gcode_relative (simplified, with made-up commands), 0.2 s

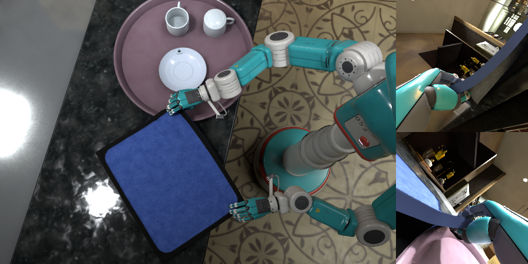R 469 -307 1052, 67 -15 -73, 71 -15 69, 1, tips 11 28 80, 14 39 83, 3 39 83, -8 33 80, -18 35 72. L 466 -11 1034, 76 -28 -59, -55 20 -81, 1, tips 10 -29 81, 14 -41 83, 2 -40 83, -8 -33 80, -19 -34 72. Camera 544 -55 1995, -11 -18 -98, -85 52 0

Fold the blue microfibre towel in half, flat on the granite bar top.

T1 G91 G1 X-0.5 Y0.9 Z-1.7 A-0.3 B-1.0 C0.0 S0.0
T2 G91 G1 X-2.5 Y1.0 Z-8.3 A-1.8 B-4.3 C0.3 S0.0
